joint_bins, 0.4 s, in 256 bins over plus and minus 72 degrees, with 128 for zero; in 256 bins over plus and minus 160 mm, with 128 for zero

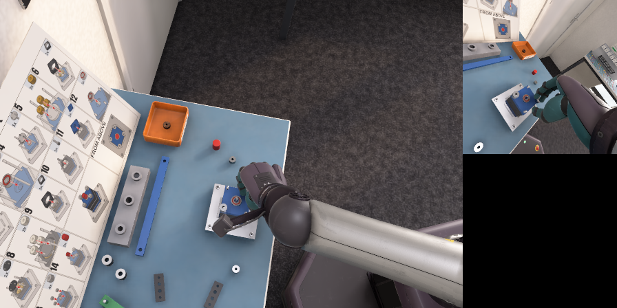R joints -35 25 -67 107 -14 45 71, 438 -235 126, 0 0 -100, 2 -100 0, 16, tips 15 31 125, 24 62 126, 6 63 125, -10 41 63, -21 39 57. Torso joints 609. Base. Camera 584 14 925, -15 -40 -91, -97 24 6

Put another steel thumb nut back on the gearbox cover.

111 120 135 135 120 115 119 43 128 128 128 128 128 128 128 128 128 128 127 129 128 128 129 128 128 128 128
